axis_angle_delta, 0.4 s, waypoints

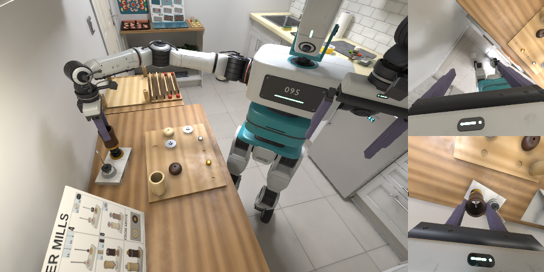R 465 -618 169, -1 0 -100, 68 73 -1, 55. L 345 140 382, 0 0 -100, 0 -100 0, 128. Base. Camera 791 -37 719, -64 -28 -71, -44 90 4

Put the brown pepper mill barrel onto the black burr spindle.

right position: 0.0 0.0 -4.2; rotation: 0.15 -0.96 0.25 0.3; gripper: 4.4
left position: 0.0 0.0 0.0
base: 0.0 0.0 0.0
